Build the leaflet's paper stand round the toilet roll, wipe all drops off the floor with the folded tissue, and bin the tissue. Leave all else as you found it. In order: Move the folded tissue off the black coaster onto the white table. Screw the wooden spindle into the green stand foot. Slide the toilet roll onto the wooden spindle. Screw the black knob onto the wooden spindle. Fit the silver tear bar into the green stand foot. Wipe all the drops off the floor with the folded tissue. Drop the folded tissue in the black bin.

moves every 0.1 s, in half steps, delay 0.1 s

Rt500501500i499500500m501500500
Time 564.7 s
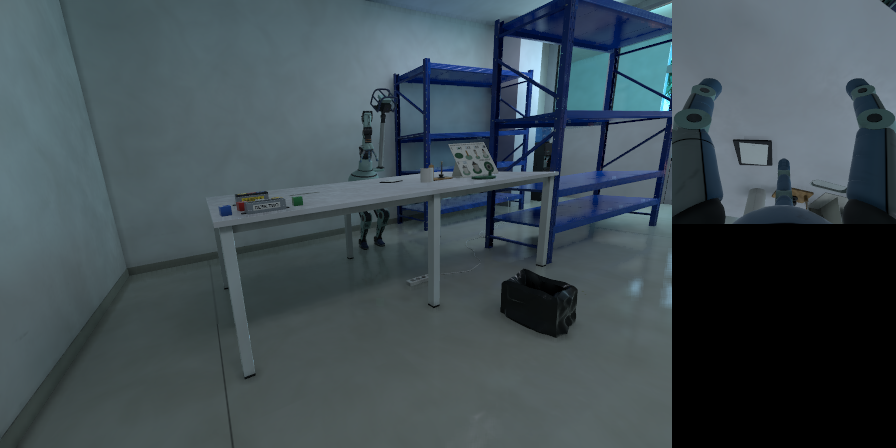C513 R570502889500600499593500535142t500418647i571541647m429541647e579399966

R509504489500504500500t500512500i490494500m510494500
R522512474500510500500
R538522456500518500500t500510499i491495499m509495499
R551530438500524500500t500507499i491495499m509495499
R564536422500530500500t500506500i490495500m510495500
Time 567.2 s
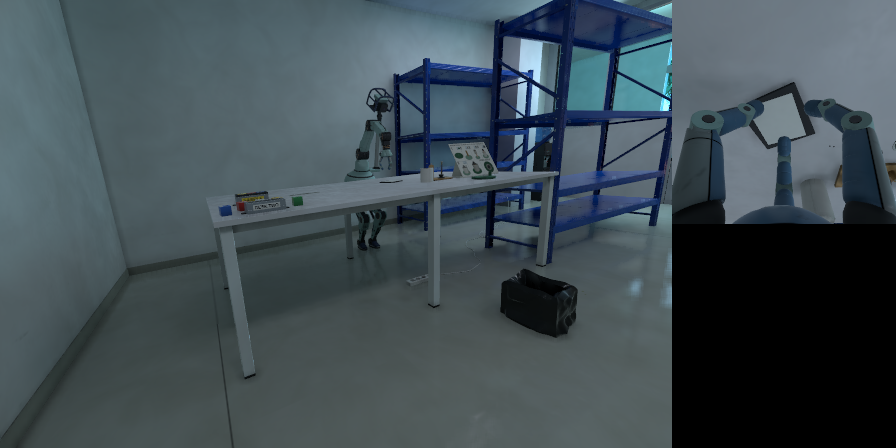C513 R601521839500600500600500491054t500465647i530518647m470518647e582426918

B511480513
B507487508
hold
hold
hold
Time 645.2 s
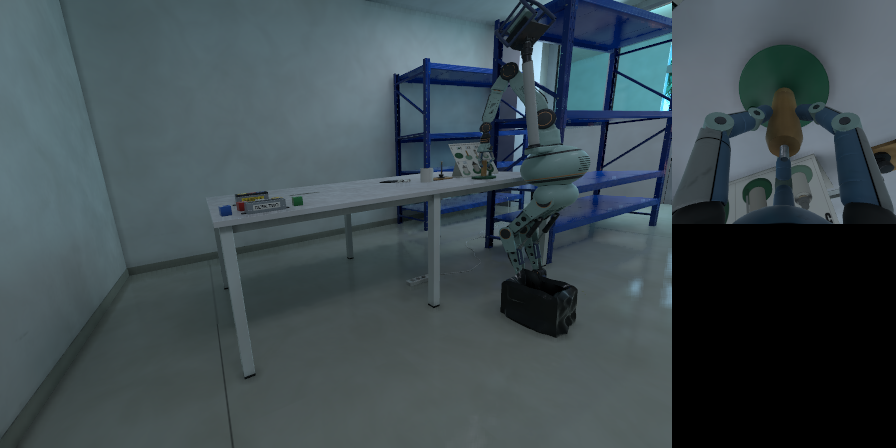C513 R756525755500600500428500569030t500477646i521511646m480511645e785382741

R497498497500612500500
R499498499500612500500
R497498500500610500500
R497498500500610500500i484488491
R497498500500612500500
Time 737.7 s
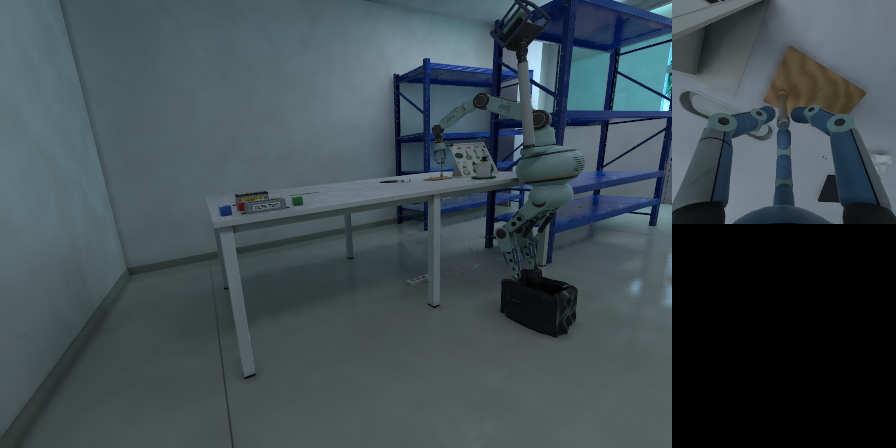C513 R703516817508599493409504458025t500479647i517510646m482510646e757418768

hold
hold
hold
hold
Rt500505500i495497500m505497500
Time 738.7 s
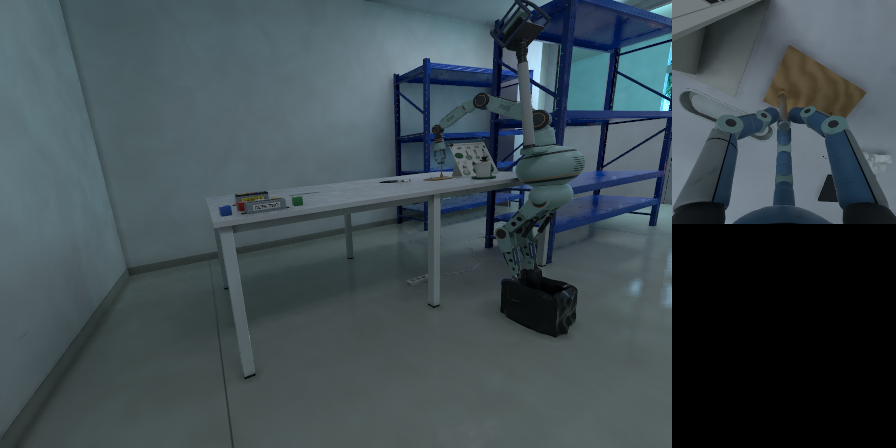C513 R703516817508599493409504458012t500486647i512507648m488507647e757418768

Rt500504498i493496496m506497497
Rt500513493i483490489m515491490
Rt500517492i479488487m519489487
hold
hold
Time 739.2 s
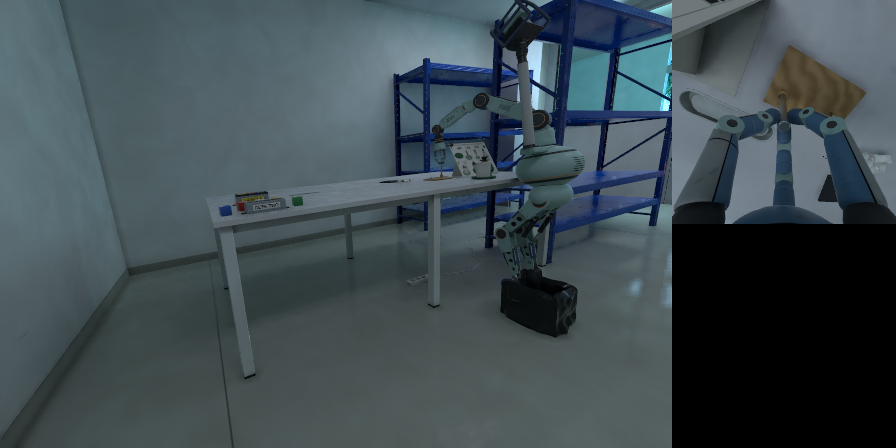C513 R703516817508599493409504458009t500487646i511507647m490506646e757418768

hold
R500482500
R501460499
R504434496
R510412493
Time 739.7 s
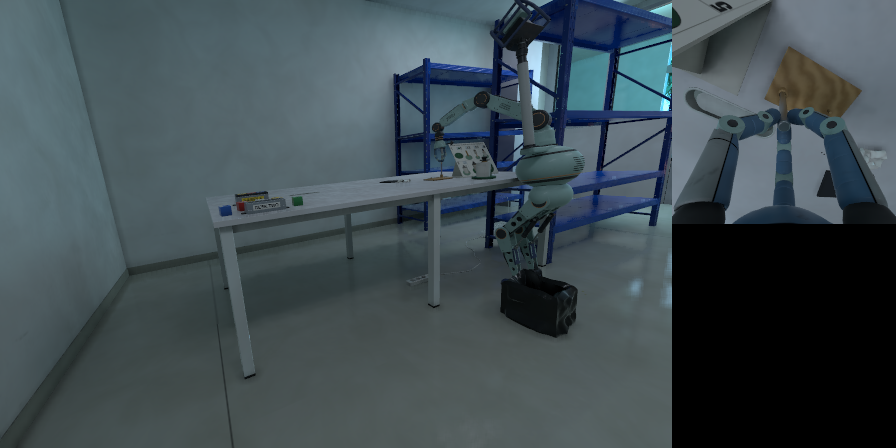C513 R703508816508599493409504458009t500487646i511507647m490506646e758413766

R517392489
R522380485500502500500t500516491i480486486m519489487
R524374482
R527374482499502499500t500518490i478485484m521487485
R527372482499502499500t500520488i475484481m523486482
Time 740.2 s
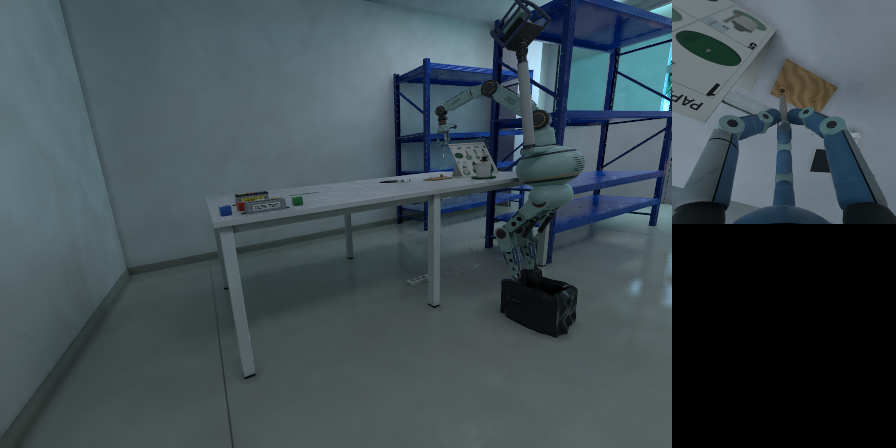C513 R709476812507600493409504459009t500487646i511507647m491506646e768397758

R527374482t500521488i474483480m524485481
R527374482499502499500
R527376482499504499500m523486482
R526376484
R526374484
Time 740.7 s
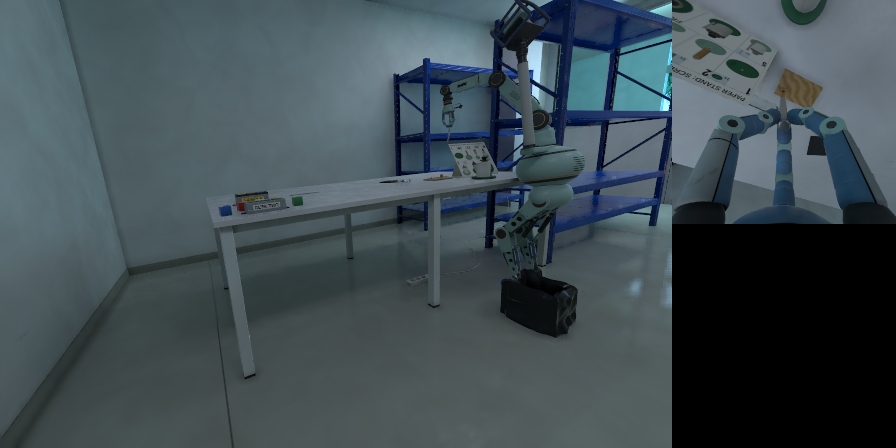C513 R717442808507599493408504461008t500487646i511507647m491506646e775388752

R526372484499502499500
R530378480
R546398467500502500500
R569420454500504500500
R589454437499504499500t500518489i477484483m520487485
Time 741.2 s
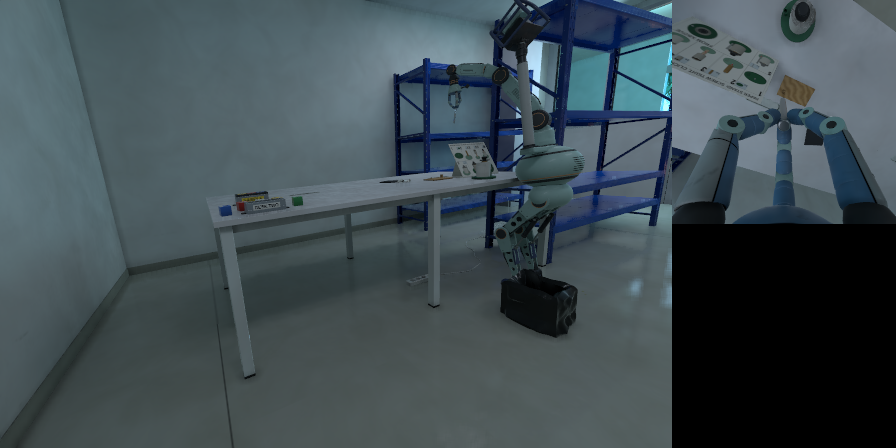C513 R729413800507600493407504464008t500487646i511507647m491506646e782382746

R601484426499504499500t500516491i481486486m517489488
R604502421499504499500t500518490i478484484m520488486
R597512422499504499500t500520489i476483482m522486484
R579546433499504499500t500521488i475483480m523486483
R561584448500504500500
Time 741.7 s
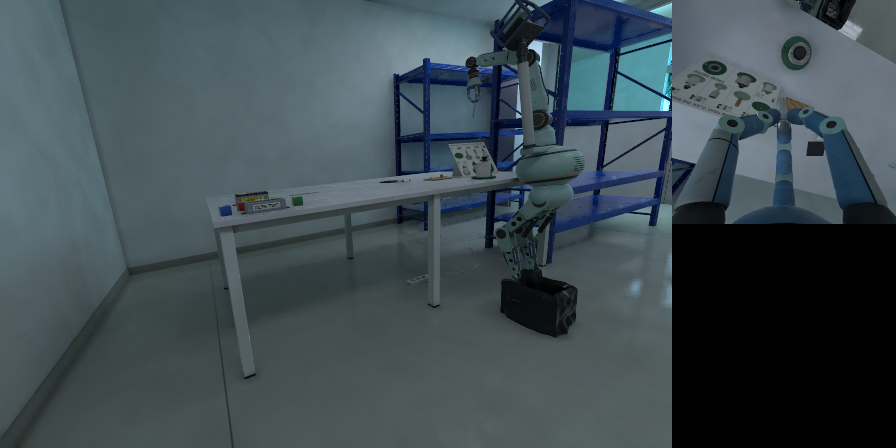C513 R755415780507599492406504467008t500487646i511506647m491506646e808369722

R542610463
R529620475499502499500
R522624479
R522624479
R523624478500502500500
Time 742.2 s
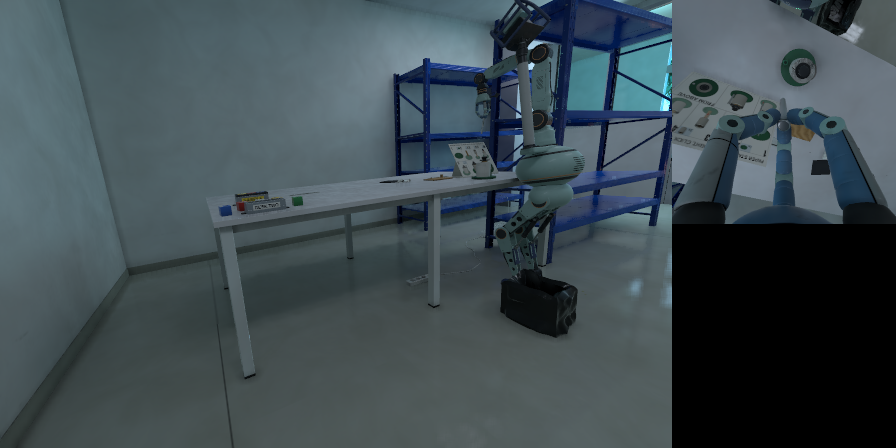C513 R763448773507599492405504469008t500487646i511506646m491506646e815368714

R523624478
R522624479
R522620479503502500500
R522616479
R520608481
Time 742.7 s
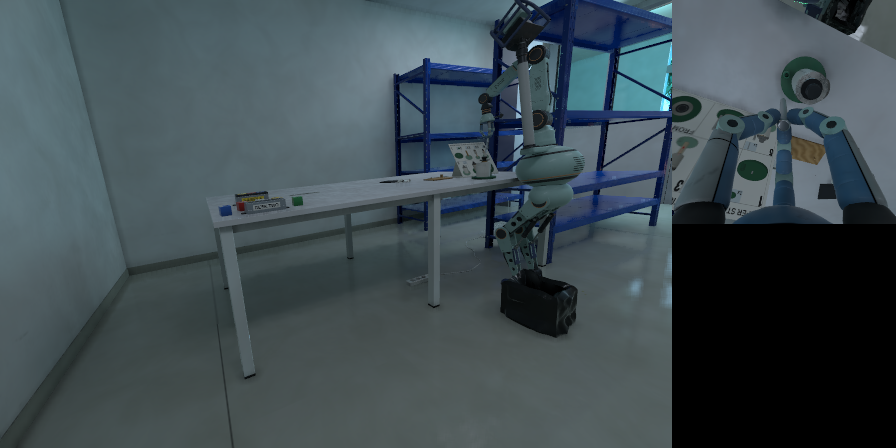C513 R769481767507599492405504470008t500487646i511506646m491506646e811368718

R516592485
R514572489500502500500
R512552492
R507534493
R503518494
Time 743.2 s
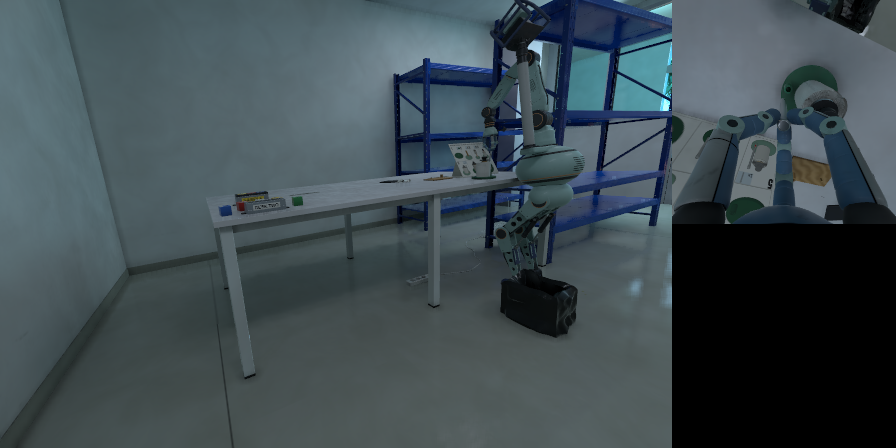C513 R773500764507599492404504471008t500487646i511506646m491506646e804370727

Rt501516492i482486487m516489490
Rt501515492m515489490
Rt501516492
Rt501516491
hold
